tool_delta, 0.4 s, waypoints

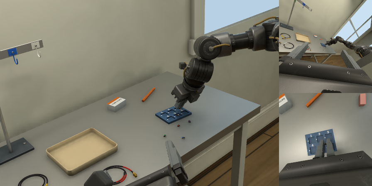R 109 643 1159, -30 85 43, 82 0 57, 9. L -27 361 457, -6 7 100, 91 -40 8, 110. Camera 684, -3 45 89, 100 7 0

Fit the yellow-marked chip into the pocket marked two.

R518480517500500500498 L500499500
